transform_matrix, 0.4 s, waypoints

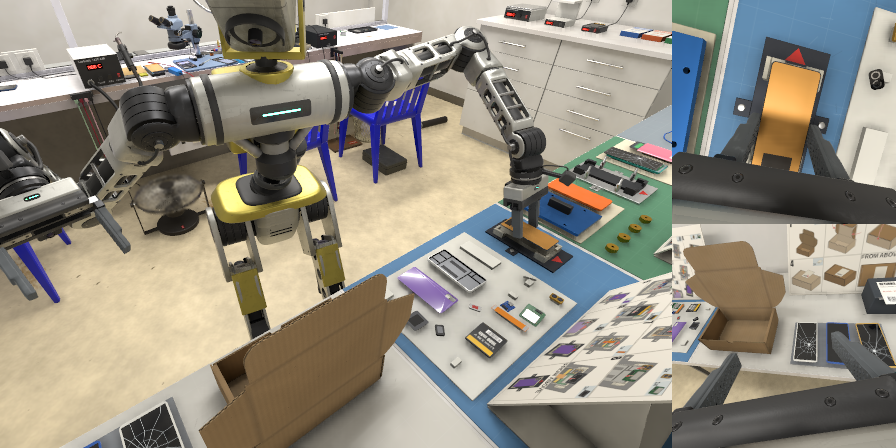R 288 -357 250, 78 36 -52, 45 -89 5, 110. L 322 526 43, 31 7 -95, 21 -98 0, 56. Base. Camera 766 -195 609, -71 33 -62, 42 91 0
right matrix: 0.443 0.448 0.777 0.288 0.272 -0.892 0.360 -0.357 0.854 0.052 -0.517 0.250; gripper: 0.110
left matrix: 0.928 0.206 0.310 0.322 0.196 -0.978 0.065 0.526 0.317 0.000 -0.949 0.043; gripper: 0.056
base: 0.000 0.000 0.000

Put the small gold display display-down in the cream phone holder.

right matrix: 0.443 0.448 0.777 0.287 0.272 -0.893 0.360 -0.358 0.854 0.052 -0.517 0.250
left matrix: 0.928 0.207 0.310 0.322 0.195 -0.978 0.068 0.529 0.318 -0.003 -0.948 0.039; gripper: 0.050
